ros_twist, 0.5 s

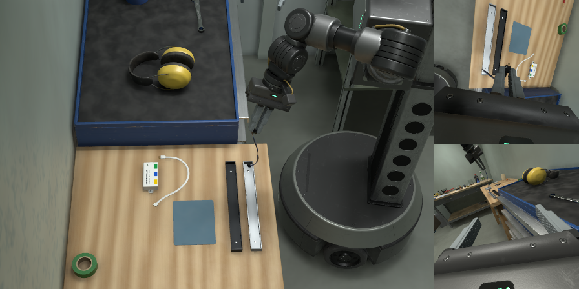R 432 -72 130, 18 98 -7, 98 -19 -3, 110. L 397 534 237, 27 38 -89, 94 12 33, 9. Camera 382 1719 1634, 6 -62 -78, -99 -13 3

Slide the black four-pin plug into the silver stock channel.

right_twist: {linear: {x: 0.000, y: 0.000, z: 0.000}, angular: {x: 0.00, y: 0.00, z: 0.00}}
right_gripper: {position: 0.110}
left_twist: {linear: {x: 0.005, y: 0.170, z: -0.091}, angular: {x: -0.08, y: 0.18, z: 0.03}}
left_gripper: {position: 0.000}
